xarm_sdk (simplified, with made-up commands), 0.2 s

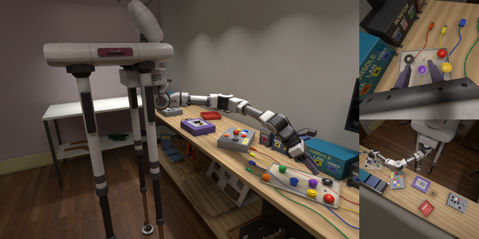R 603 -674 86, 37 -57 -73, -84 -55 0, 44. Base. Camera -168 -1051 525, 42 85 -31, 89 -45 -3
arm.set_servo_cartesian([602.8, -674.5, 86.4, -180.0, -43.0, -56.9])
arm.set_gripper_position(337)
base.move(0.0, 0.0, 0.0)

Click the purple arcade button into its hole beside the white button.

arm.set_servo_cartesian([602.9, -678.4, 76.3, -180.1, -43.4, -57.0])
base.move(0.1, 0.0, 0.0)
